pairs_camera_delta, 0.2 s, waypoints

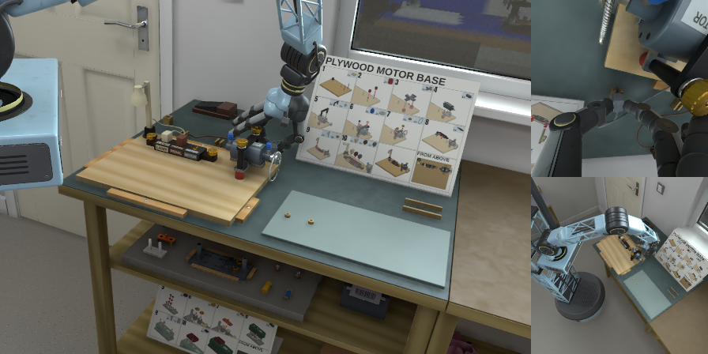R 25 -92 1373, -23 72 66, -96 -29 -3, 13, tips 0 -21 175, 30 119 162, 0 15 177, -30 118 162. Base. Camera 615, 8 -87 -48

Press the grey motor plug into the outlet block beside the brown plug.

position x=+2 y=-20 z=-11 rotation rx=+0.0 ry=+0.0 rz=+0.0 grip=-13 thumb thumb_x=+0 thumb_y=+29 thumb_z=-14 index index_x=+0 index_y=-8 index_z=+6 middle middle_x=+0 middle_y=-41 middle_z=-24 ring ring_x=+0 ring_y=-8 ring_z=+6 | base forward=+0 left=+0 turn_left=+0.0
